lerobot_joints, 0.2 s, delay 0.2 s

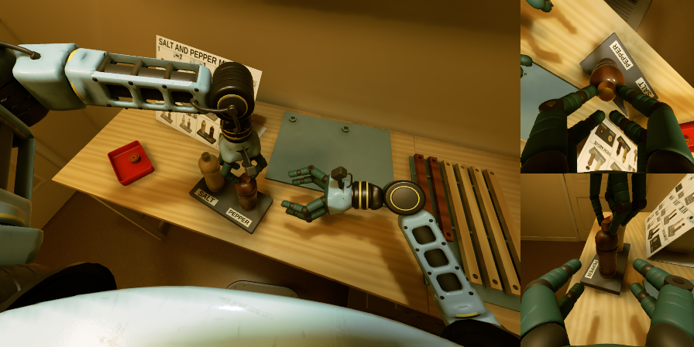R joints -8 32 -13 127 85 -66 33, 360 -39 158, 12 92 -38, 99 -13 0, 65, tips 19 -41 131, 19 41 131, -19 40 131, -19 -41 131. L joints 102 36 -103 117 -84 80 -165, 391 87 183, 0 0 -100, -44 90 0, 24, tips 19 20 131, 19 -21 131, -19 -10 128, -19 10 128. Torso joints 781. Base. Camera 122 9 607, 53 7 -84, 13 -99 0
{"right_j1.pos": -7.7, "right_j2.pos": 31.6, "right_j3.pos": -12.8, "right_j4.pos": 126.9, "right_j5.pos": 84.5, "right_j6.pos": -65.8, "right_j7.pos": 33.3, "right_grip.pos": 58, "right_thumb_x.pos": 18.7, "right_thumb_y.pos": -40.7, "right_thumb_z.pos": 131.2, "right_index_x.pos": 18.6, "right_index_y.pos": 40.6, "right_index_z.pos": 130.9, "right_middle_x.pos": -18.6, "right_middle_y.pos": 40.4, "right_middle_z.pos": 130.9, "right_ring_x.pos": -18.6, "right_ring_y.pos": -40.7, "right_ring_z.pos": 131.3, "left_j1.pos": 101.8, "left_j2.pos": 36.4, "left_j3.pos": -103.0, "left_j4.pos": 116.9, "left_j5.pos": -84.4, "left_j6.pos": 80.5, "left_j7.pos": -165.0, "left_grip.pos": 22, "left_thumb_x.pos": 18.5, "left_thumb_y.pos": 19.9, "left_thumb_z.pos": 131.4, "left_index_x.pos": 18.6, "left_index_y.pos": -20.7, "left_index_z.pos": 131.5, "left_middle_x.pos": -18.6, "left_middle_y.pos": -10.3, "left_middle_z.pos": 128.4, "left_ring_x.pos": -18.6, "left_ring_y.pos": 10.4, "left_ring_z.pos": 128.4, "t1.pos": 780.9, "forward.pos": 0.0, "left.pos": 0.0, "turn_left.pos": 0.0}

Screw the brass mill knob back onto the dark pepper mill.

{"right_j1.pos": -7.7, "right_j2.pos": 31.6, "right_j3.pos": -12.8, "right_j4.pos": 126.9, "right_j5.pos": 84.5, "right_j6.pos": -65.8, "right_j7.pos": 33.3, "right_grip.pos": 59, "right_thumb_x.pos": 18.7, "right_thumb_y.pos": -40.9, "right_thumb_z.pos": 131.2, "right_index_x.pos": 18.6, "right_index_y.pos": 40.9, "right_index_z.pos": 131.0, "right_middle_x.pos": -18.6, "right_middle_y.pos": 40.7, "right_middle_z.pos": 130.9, "right_ring_x.pos": -18.6, "right_ring_y.pos": -41.1, "right_ring_z.pos": 131.3, "left_j1.pos": 101.8, "left_j2.pos": 36.4, "left_j3.pos": -103.0, "left_j4.pos": 116.9, "left_j5.pos": -84.4, "left_j6.pos": 80.4, "left_j7.pos": -164.8, "left_grip.pos": 29, "left_thumb_x.pos": 18.5, "left_thumb_y.pos": 23.9, "left_thumb_z.pos": 131.4, "left_index_x.pos": 18.6, "left_index_y.pos": -23.7, "left_index_z.pos": 131.5, "left_middle_x.pos": -18.6, "left_middle_y.pos": -22.9, "left_middle_z.pos": 130.8, "left_ring_x.pos": -18.6, "left_ring_y.pos": 23.0, "left_ring_z.pos": 130.8, "t1.pos": 780.9, "forward.pos": -0.1, "left.pos": 0.0, "turn_left.pos": 0.0}
